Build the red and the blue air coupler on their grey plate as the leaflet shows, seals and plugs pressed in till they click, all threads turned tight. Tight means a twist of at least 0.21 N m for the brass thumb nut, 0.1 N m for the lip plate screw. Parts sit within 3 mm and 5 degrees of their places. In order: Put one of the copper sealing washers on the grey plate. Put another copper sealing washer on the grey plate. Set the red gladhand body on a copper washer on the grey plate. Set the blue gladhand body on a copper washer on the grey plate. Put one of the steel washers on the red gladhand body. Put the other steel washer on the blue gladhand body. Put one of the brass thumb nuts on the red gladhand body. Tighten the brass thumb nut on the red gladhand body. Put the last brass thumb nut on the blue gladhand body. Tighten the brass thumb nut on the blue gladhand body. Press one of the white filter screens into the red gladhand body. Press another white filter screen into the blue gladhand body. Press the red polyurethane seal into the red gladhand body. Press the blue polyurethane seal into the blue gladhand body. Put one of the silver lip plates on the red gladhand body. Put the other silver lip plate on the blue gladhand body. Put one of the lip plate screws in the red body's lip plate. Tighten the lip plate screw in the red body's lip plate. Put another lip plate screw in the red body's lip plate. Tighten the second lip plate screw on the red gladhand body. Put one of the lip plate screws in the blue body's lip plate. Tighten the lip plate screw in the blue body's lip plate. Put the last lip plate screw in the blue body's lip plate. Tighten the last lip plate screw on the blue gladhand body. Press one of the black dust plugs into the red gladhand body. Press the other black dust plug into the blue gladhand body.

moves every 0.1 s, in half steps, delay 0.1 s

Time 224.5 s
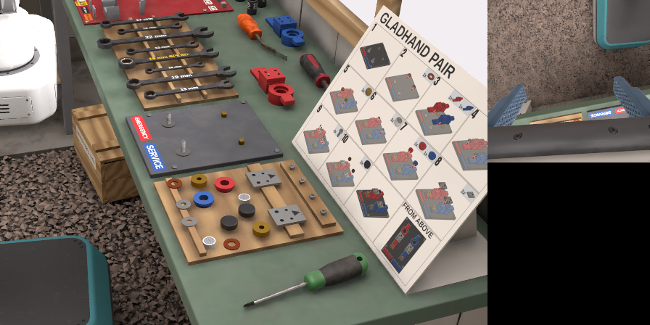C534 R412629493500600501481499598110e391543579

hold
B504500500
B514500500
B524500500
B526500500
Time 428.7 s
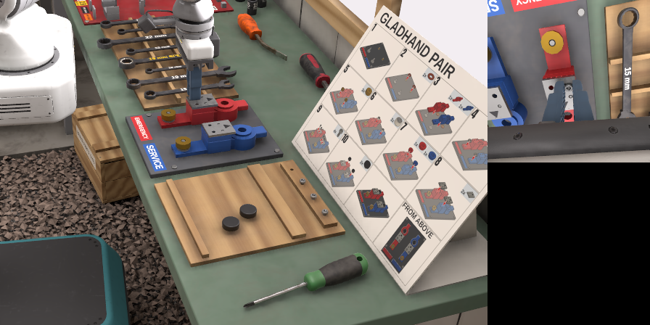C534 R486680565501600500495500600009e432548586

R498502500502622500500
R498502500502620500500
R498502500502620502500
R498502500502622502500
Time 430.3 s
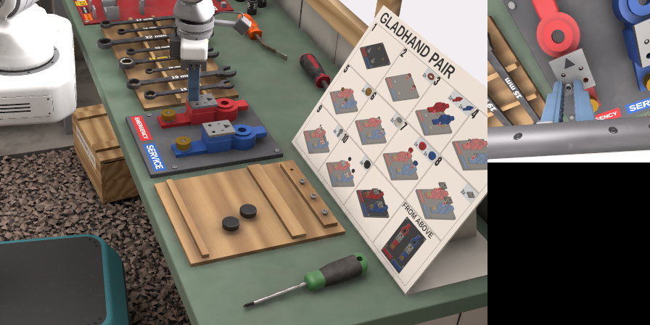C534 R486680565500600500507500400014e432548586

R500500500500380500500
R500500500500380500500
R500500500500378500500
R500500500500378498500
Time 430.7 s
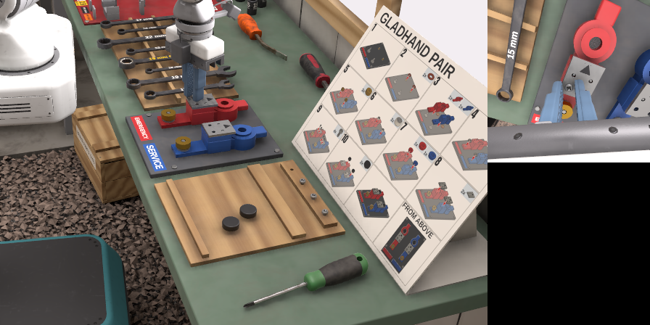C534 R486680565500600500585500447014e432549586

R500500500500380498500
R498498500498380500500
R500500500498378500500
R500500500500378500500
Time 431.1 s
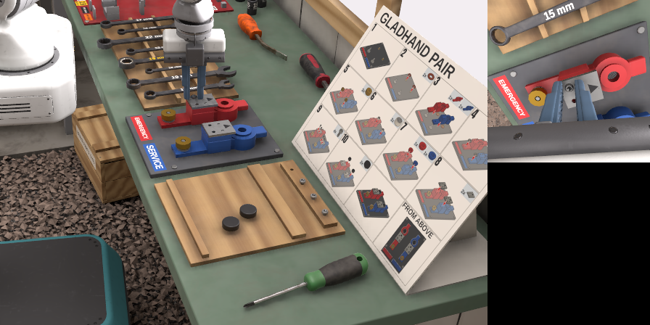C534 R486680565500600500595500531014e432548586

R500500498500380500500
R500498498498380500500
R500500500498378500500
R500500502500378500500
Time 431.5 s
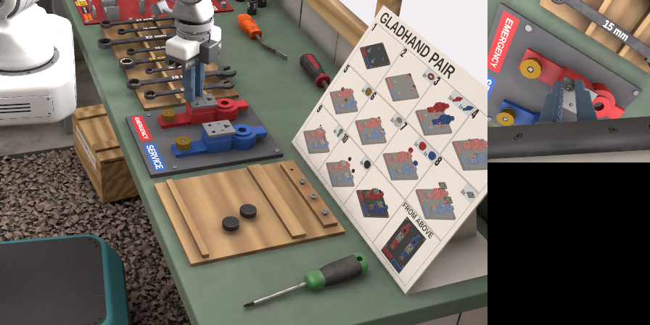C534 R486680565500600500537500593014e432548586

R500500500500380500500
R500500500500380500500
R500500500498380500500
R500500500498380500500
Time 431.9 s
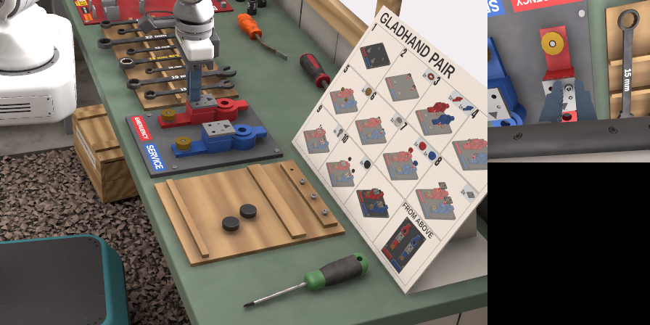C534 R486680565500600501462499593014e432548586

R500500500500378500500
R500500500500378500500
R500500500500380498500
R500498500500380498500
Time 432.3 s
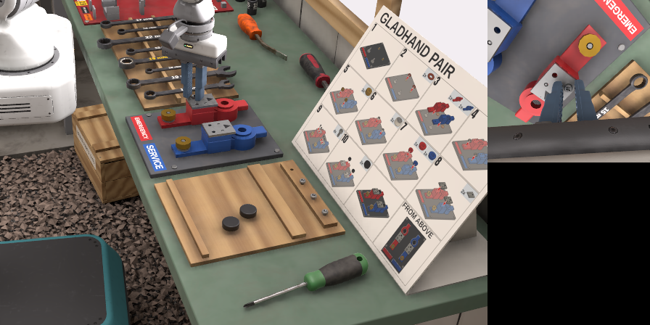C534 R486680565500600500402500520014e432548586

R500498500498378500500
R500500500498378500500
R500500500500388500500
R500500500500428500500
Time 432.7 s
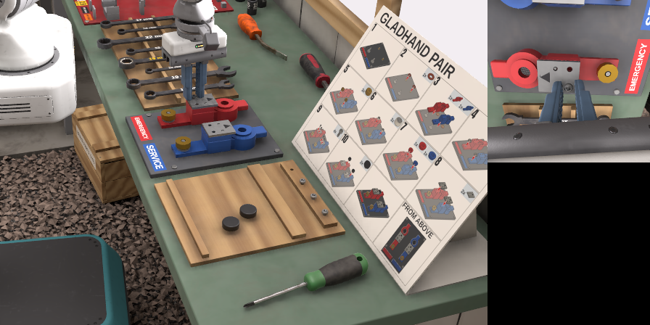C534 R486680565500600500422500438014e432548586

R500500500500472500500
R500500500
hold
R500500500500508500486
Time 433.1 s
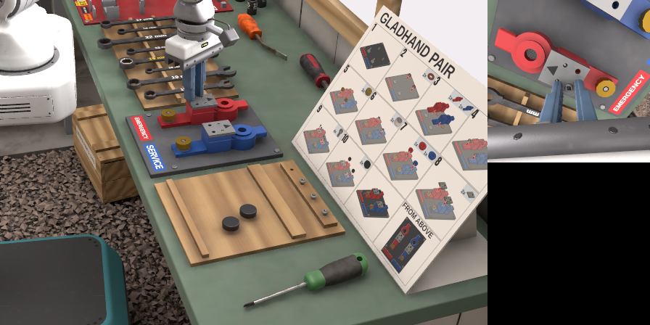C534 R486680565500600500437500422014e432548586

R500500500500548500500
R500498500500594500500
R500498500500616500500
R498498498500620500500
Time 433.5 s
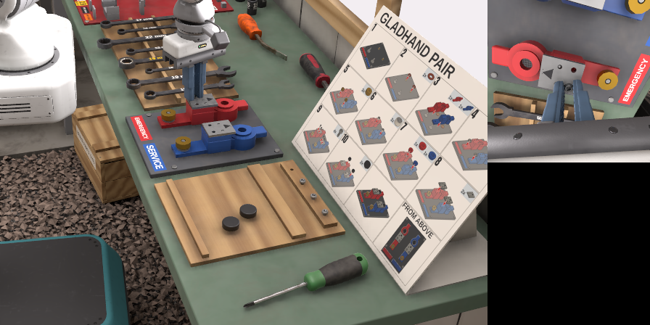C534 R486680565500600500415500448010e432549586

R498498498500620500500
R498498498502622500500
R498498498502622500500
R498498498500620500500
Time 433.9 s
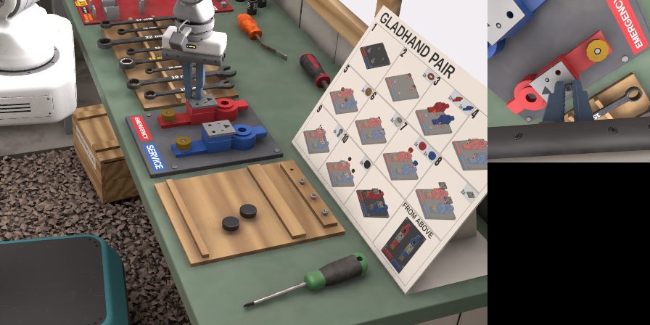C534 R486680565501600501409500542009e432548586

R498498498500620502500
R498498498500620502500
R498498500500622500500
R498498500500616500500
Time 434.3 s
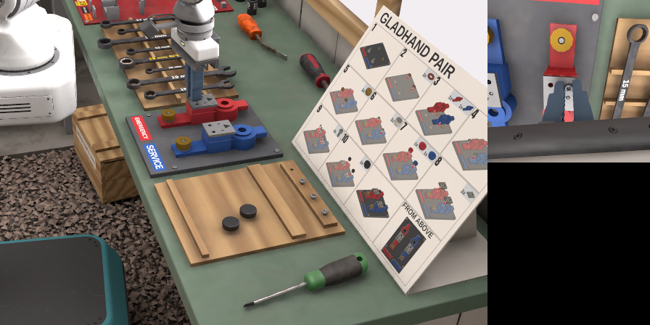C534 R486680565500600500463500593009e432548586

R498498500502588500500
R498498500502560502500
R498498500500544500500
R498498500500540500500
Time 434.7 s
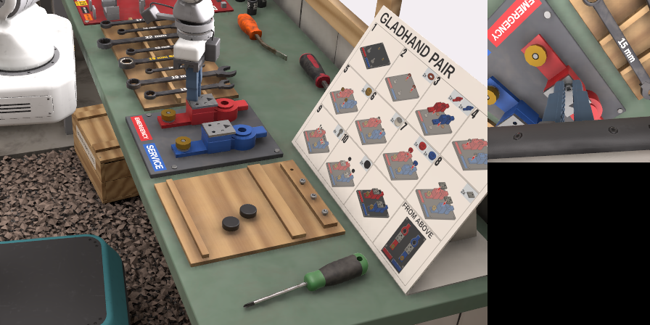C534 R486680565500600500531500595009e432548586

R498498500502540500500
R498498500502544502500
R498498500500572500500
R498498500500602500500
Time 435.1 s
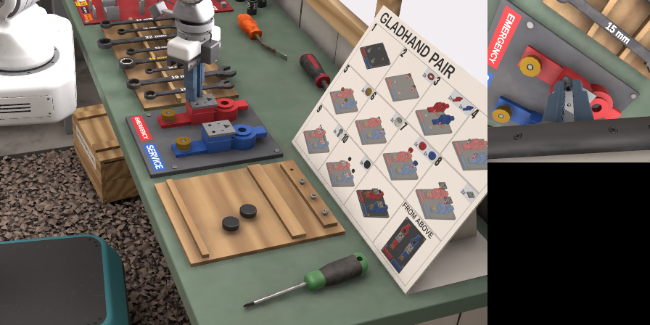C534 R486680565500600500560500580009e432548586

R498498500502616500500
R498498500502620500500
R498498500502622500500
R498498500502622500500
